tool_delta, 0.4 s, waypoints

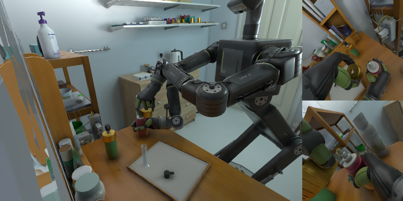R -110 451 712, -88 21 -43, -44 0 90, 9, tips 15 32 122, 21 62 123, 5 50 123, -12 56 119, -27 73 109. L -40 342 680, 1 100 0, 83 0 56, 47, tips 15 -15 124, 24 -77 125, 6 -77 125, -10 -42 57, -22 -41 52. Base. Camera 510, -2 39 92, 100 5 0

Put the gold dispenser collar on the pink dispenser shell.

R500501499500500500491t500521493i500493499m500499499r500497499l501498500 L561499476500500473485t501476496i499512498m500512497r499499499l501501501 B500500500
